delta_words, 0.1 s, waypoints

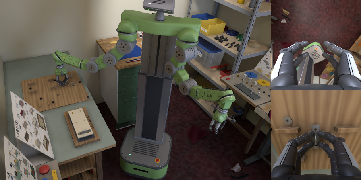R -560 1183 1648, 0 100 0, -90 0 -44, 6, tips 18 -10 147, 18 12 146, -18 11 147, -18 -13 147. L 559 1085 1068, 0 100 0, -72 0 -69, 40, tips 18 28 147, 18 -28 146, -18 -28 146, -18 28 146. Base. Camera 2031, 3 60 80, 100 -4 0

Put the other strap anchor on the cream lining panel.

R up 11 ccw 1 close 6t500505498i500494498m500491496r500508497 L right 0 tipaway 1 open 1i500500500m500500500r500500500 B500500500
